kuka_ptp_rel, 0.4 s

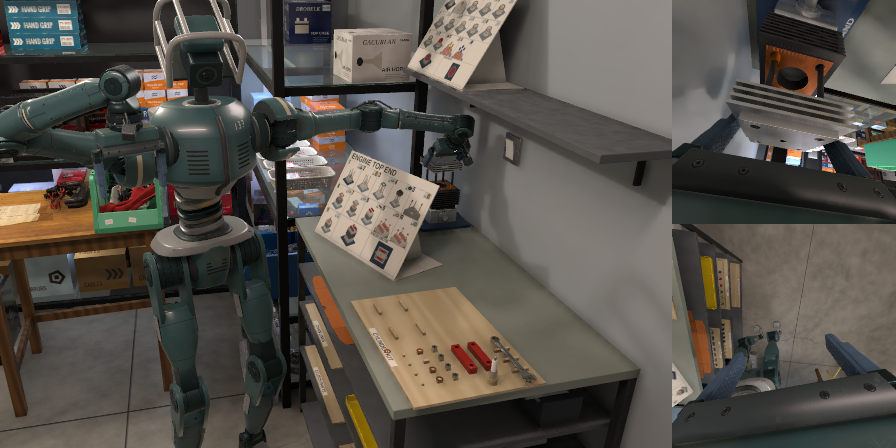R joints 136 63 -102 108 -60 111 -131, 360 -298 418, 0 0 -100, 0 -100 0, 110. L joints 91 91 -97 46 56 -103 -68, 129 812 221, -63 22 -75, -33 -94 0, 108. Torso joints 484. Base. Camera 1554 -631 842, -75 53 -40, 57 82 1

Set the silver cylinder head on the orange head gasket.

R: PTP_REL {A1 -0.01, A2 0.07, A3 -0.01, A4 -0.01, A5 -0.03, A6 0.01, A7 -0.08}
L: PTP_REL {A1 -0.63, A2 0.02, A3 -0.53, A4 0.28, A5 0.95, A6 0.57, A7 0.71}
L: GRIP(98.0)
